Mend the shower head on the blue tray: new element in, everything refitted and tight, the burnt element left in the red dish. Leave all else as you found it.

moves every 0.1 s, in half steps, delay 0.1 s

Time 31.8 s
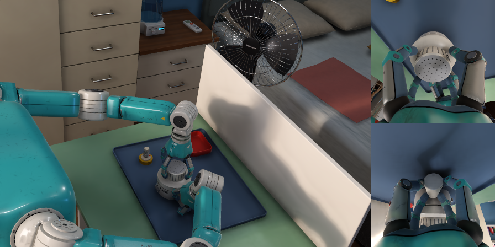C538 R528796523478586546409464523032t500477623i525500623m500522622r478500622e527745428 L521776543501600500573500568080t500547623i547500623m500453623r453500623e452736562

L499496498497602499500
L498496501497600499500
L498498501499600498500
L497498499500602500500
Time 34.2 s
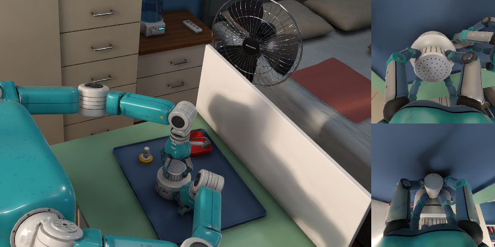C538 R528796523477586546409464523032t500477623i525500623m500522622r478500622e527745428 L521776543501600500585499447063t500538623i539500623m500462623r463500622e452734565

L497496499500394500500
L497496499500394500500
L499496498500394500500
L497496499501394502500
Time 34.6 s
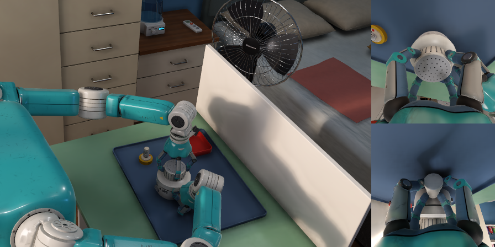C538 R528796523477586546409464522032t500477623i525500623m500522622r478500622e527745428 L521776543502600500597498522063t500538623i539500623m500462623r463500622e452736564

L497496499501394502500
L497496499500396500500e500516491
L497496499500394500500
L497496499500394500500
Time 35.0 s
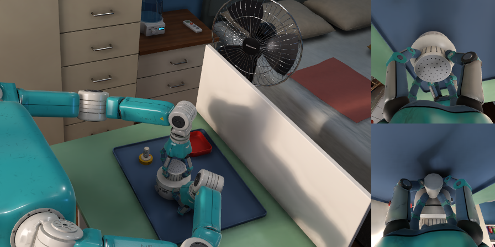C538 R528796523477586546409464522032t500477623i525500623m500522622r478500622e527745428 L521776543502600500554499584063t500538623i539500623m500462623r463500622e452738562

L497496499500396500500
L497496499500396500500e504500498
L499496498501396502500
L499496498498398501500
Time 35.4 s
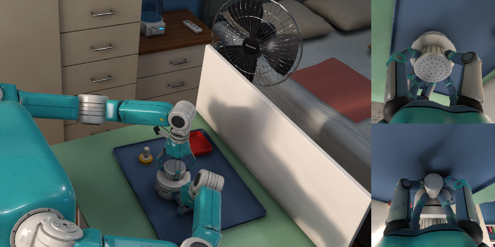C538 R528796523477586546409464522032t500477623i525500623m500522622r478500622e527745428 L521776543502600500479500598063t500538623i539500623m500462623r463500622e452740561

L497496499498412501500m501538483
L497496499500432500500m501538483
L498496496500462500500t500473490m501539483
L498496496500486500500m501538483
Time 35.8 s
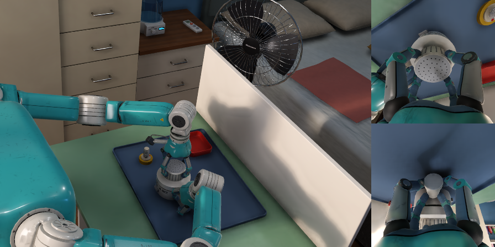C538 R528796523477586546409464522032t500477623i525500623m500522622r478500622e527745428 L521776543502600500424501565063t500538623i539500623m500462623r463500622e452741560

Lm502538483
Lm502538483
Lt500479493i469500489m501530489r529500489
L499496498500504500500t500493499i489500498m500511498r511500498
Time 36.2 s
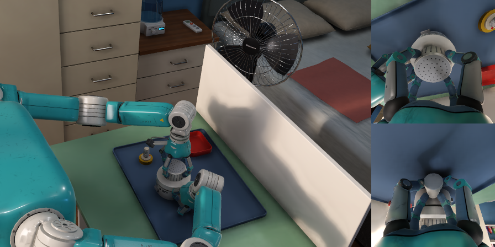C538 R528796523477586546409464522032t500477623i525500623m500522622r478500622e527745428 L521776543502600500420501560063t500538623i539500623m500462623r463500622e452741560

L499496498500508500500t500501500i501500500m500499500r499500500
Lt500502500i502500500m500498500r498500500
L497498499498508501500t500503500i503500500m500497500r497500500
L497498499500528500500t500503500i504500500m500496500r497500500
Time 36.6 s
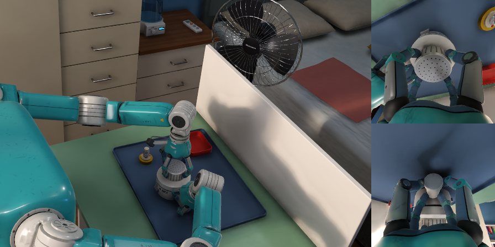C538 R528796523477586546409464522032t500477623i525500623m500522622r478500622e527745428 L521776543502600500422501562067t500540623i541500623m500460623r460500623e452741560

L500496500500554500500t500507500i506500500m500493500r493500500
L500496500500580500500t500505500
L500496500500596500500m500496500
L498498501500604500500
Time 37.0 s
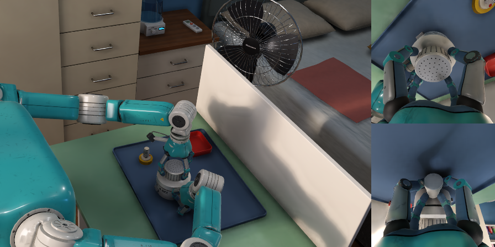C538 R528796523477586546409464522032t500477623i525500623m500522622r478500622e527745428 L521776542501600500450501586078t500546623i545500623m500454623r455500623e452739561

L498498501499604498500
L499496498499608498500e498496505
L499496498500606500500
L499498498500604500500
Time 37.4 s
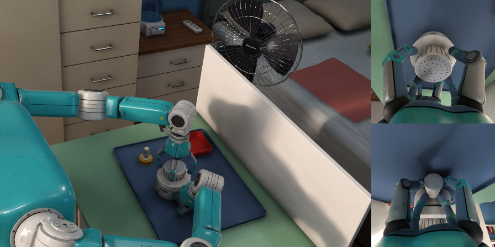C538 R528796523477586546409464522032t500477623i525500623m500522622r478500622e527745428 L521776543502600500526500597080t500547623i547500623m500453623r453500623e452737563

L498496501500604500500
L498496501500606500500
L500496500500608500500
L500496500499606498500
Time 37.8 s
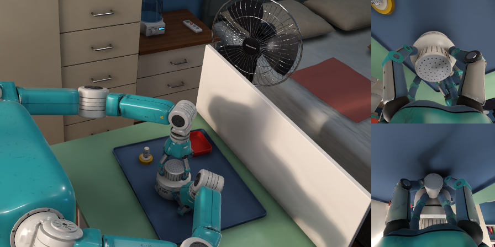C538 R528796523477586546409464522032t500477623i525500623m500522622r478500622e527744428 L521776543501600500586499551080t500547623i547500623m500453623r453500623e452735564

L498498501499606498500e499496507
L497498499500606500500
L499496498500606500500
L499496498499606498500
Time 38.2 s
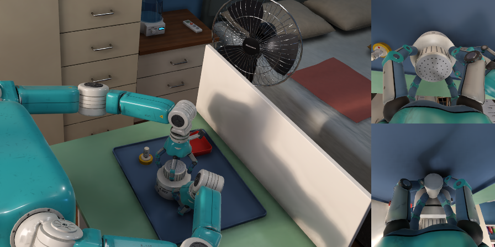C538 R528796523477586546409464522032t500477623i525500623m500522622r478500622e527745428 L520776543501600500594499465080t500547623i547500623m500453623r453500623e452732565

L500496500499604498500
L500498500502588499500e500498500
L500498500500568500500
L497498499500538500500
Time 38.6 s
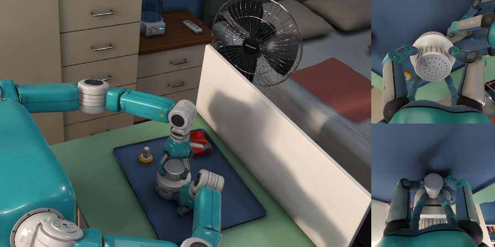C538 R528796523477586546409464522032t500477623i525500623m500522622r478500622e527745428 L521775543502600500554499416080t500547623i547500623m500453623r453500623e452731566

L498496501500514500500
hold
hold
L496498497t500496500i496500500m500505500r505500500
